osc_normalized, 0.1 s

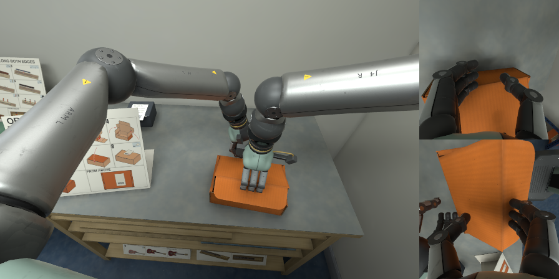R 506 -25 155, 10 0 -100, -99 -3 -10, 72, tips 0 -45 145, 23 44 147, 0 45 147, -23 45 147. L 647 -7 98, 9 -33 -94, 0 -94 34, 39, tips 0 29 145, 23 -28 147, 0 -28 147, -23 -28 146. Base. Camera 133 19 686, 66 16 -73, 24 -97 0

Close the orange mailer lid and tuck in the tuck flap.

[0.042, 0.002, -0.038, -0.005, 0.012, 0.001, 0.04, 0.000, 0.000, 0.000, 0.000, 0.000, 0.000, 0.000, 0.000, 0.000, 0.000, 0.000, 0.000, 0.000, 0.000, 0.000, 0.000, 0.000, 0.000, 0.37, 0.000, 0.000, 0.000, 0.000, 0.000, 0.000, 0.000, 0.000, 0.000, 0.000, 0.000, 0.000, 0.000, 0.000, 0.000]
